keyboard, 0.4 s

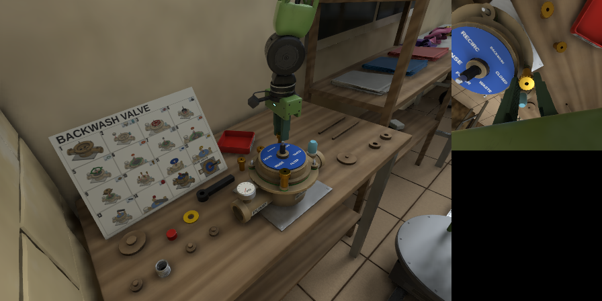R 125 391 601, 0 100 0, -36 0 93, 26. Base. Camera 529, -6 57 82, 99 11 0

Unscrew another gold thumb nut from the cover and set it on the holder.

> q35 x8
